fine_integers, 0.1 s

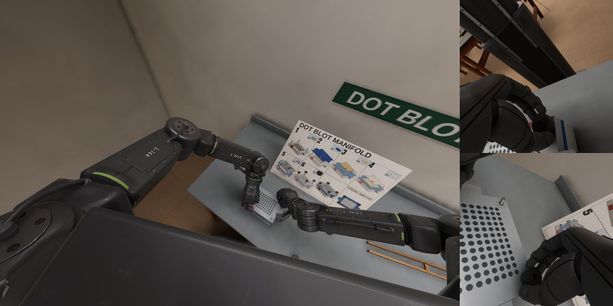R 361 -158 77, 0 0 -100, 96 27 0, 21, tips 12 21 105, 20 54 106, 4 55 105, -8 34 48, -18 34 43. L 330 -11 78, 1 0 -100, 100 1 1, 22, tips 12 -22 105, 20 -56 105, 5 -56 105, -8 -35 47, -18 -35 43. Base. Camera 123 13 749, 54 12 -83, 22 -98 0
36124,-15840,7717,18959,25025,18,2065,1231,2136,10470,2027,5416,10576,450,5506,10515,-755,3386,4826,-1832,3376,4321,33016,-1058,7769,22027,22353,64,2162,1227,-2187,10462,2027,-5583,10519,538,-5635,10532,-845,-3458,4738,-1833,-3523,4284,0,0,0

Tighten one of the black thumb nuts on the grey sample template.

36090,-15842,7757,11588,29196,34,2537,1331,1836,10470,2027,5716,10576,450,5806,10515,-751,3385,4843,-1815,3366,4313,33061,-943,7714,15144,27515,80,2581,1254,-2068,10461,2027,-5883,10519,536,-5882,10543,-870,-3425,4736,-1784,-3449,4357,3,-4,-2
